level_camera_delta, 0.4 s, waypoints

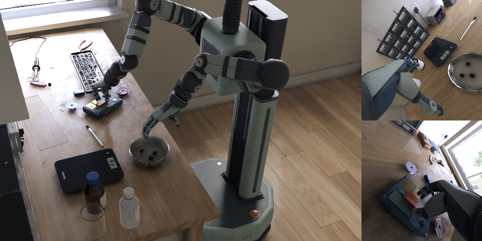R -294 1116 1599, 1 100 0, -80 1 60, 33, tips 12 16 105, 20 62 106, 6 62 105, -8 34 55. L -34 965 1216, 1 100 1, 92 -1 39, 81, tips 12 20 98, 18 -100 98, 3 -100 100, -10 -100 96. Camera 1166, 2 60 80, 100 -3 0

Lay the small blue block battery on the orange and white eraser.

R460468537500518500506t500497500i500503500m500503500r500500500 L501500500t500501500i500501500m500500500r500500500
